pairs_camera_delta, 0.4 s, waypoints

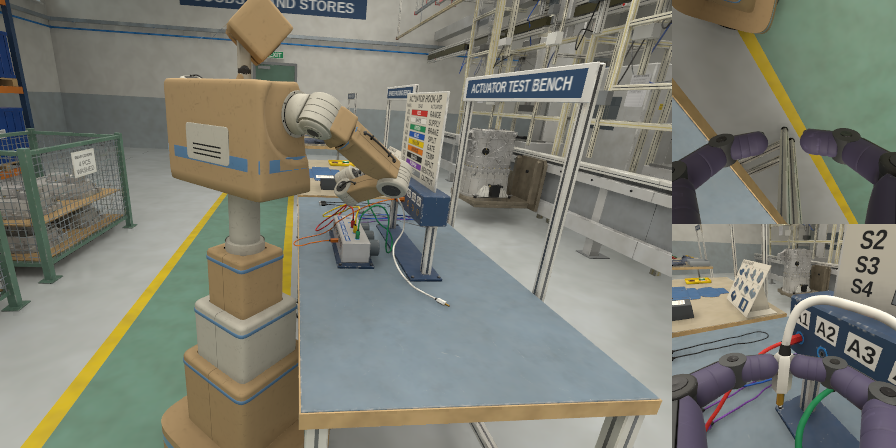R 137 -203 1488, 42 -18 89, 90 19 -39, 7, tips 0 -12 129, 0 12 131. L -394 -224 1590, -5 95 31, -94 -15 31, 22, tips 0 19 130, 0 -19 131. Base. Camera 550, 5 -95 -32

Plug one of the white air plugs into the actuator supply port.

R: position x=+1 y=+1 z=-1 rotation rx=-0.1 ry=+0.0 rz=-0.1 grip=-7 thumb thumb_x=+0 thumb_y=+6 thumb_z=-4 index index_x=+0 index_y=-10 index_z=-5 | L: position x=+1 y=+0 z=-2 thumb thumb_x=+0 thumb_y=+0 thumb_z=+0 index index_x=+0 index_y=-1 index_z=+0 | base forward=+9 left=+33 turn_left=-3.5
